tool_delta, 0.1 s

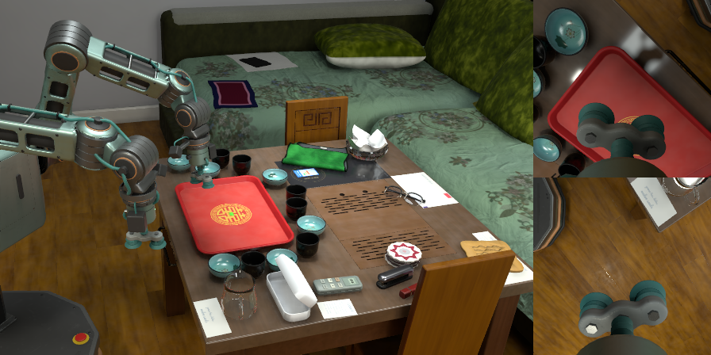R -209 704 1005, 4 100 4, 100 -4 -4, 40. L -135 786 1400, 12 99 -7, -70 13 70, 40. Camera 967, 2 48 88, 100 -4 0

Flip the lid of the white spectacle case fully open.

R500500500 L509469509502493545500
